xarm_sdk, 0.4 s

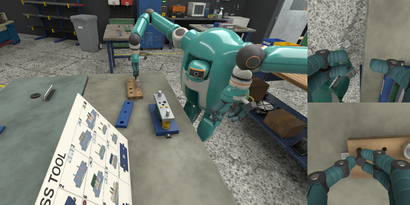R 299 -387 72, -1 0 -100, 44 90 0, 6, tips 0 -12 145, 12 11 147, -12 11 146. L 348 330 176, 0 0 -100, 89 -45 0, 30, tips 0 24 130, 12 -23 131, -12 -23 131. Base. Camera 834 517 553, -51 -65 -57, -80 60 3
right.set_servo_cartesian([298.8, -387.4, 72.0, -179.7, -0.3, 154.0])
right.set_gripper_position(40)
right.move_thumb(0.0, -11.8, 145.4)
right.move_index(11.5, 11.2, 147.1)
right.move_middle(-11.5, 11.2, 146.5)
left.set_servo_cartesian([347.7, 329.8, 175.9, -179.9, 0.3, 63.4])
left.set_gripper_position(202)
left.move_thumb(0.0, 23.9, 129.7)
left.move_index(11.5, -23.1, 130.8)
left.move_middle(-11.5, -23.3, 131.1)
base.move(0.0, 0.0, 0.0)

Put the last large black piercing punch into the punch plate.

right.set_servo_cartesian([323.8, -350.4, 133.2, -179.8, -0.4, 154.0])
right.set_gripper_position(0)
right.move_thumb(0.0, -5.8, 142.9)
right.move_index(11.5, 5.7, 145.0)
right.move_middle(-11.5, 6.8, 144.8)
left.set_servo_cartesian([347.5, 329.9, 176.0, -180.0, 0.3, 63.4])
left.move_thumb(0.0, 24.4, 129.7)
left.move_index(11.5, -23.5, 130.9)
left.move_middle(-11.5, -23.9, 131.0)
